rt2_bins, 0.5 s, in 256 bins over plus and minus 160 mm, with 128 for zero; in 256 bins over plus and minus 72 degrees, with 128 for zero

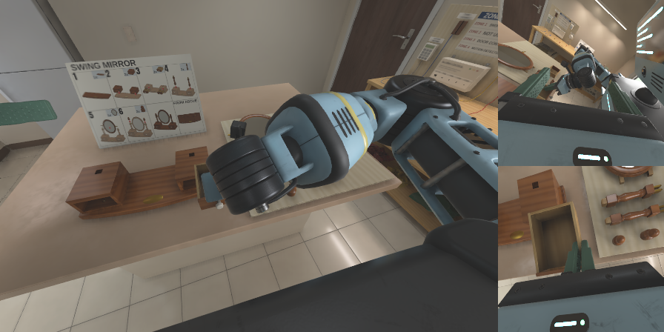R 421 -44 128, 58 2 -82, 3 -100 0, 4. L 347 152 375, 14 -99 -7, -92 -16 37, 110. Base. Camera 174 -20 449, 67 -17 -72, -25 -97 0

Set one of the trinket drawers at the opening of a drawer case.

0 128 164 74 129 129 129 255 128 128 128 128 128 128 0 128 128 128
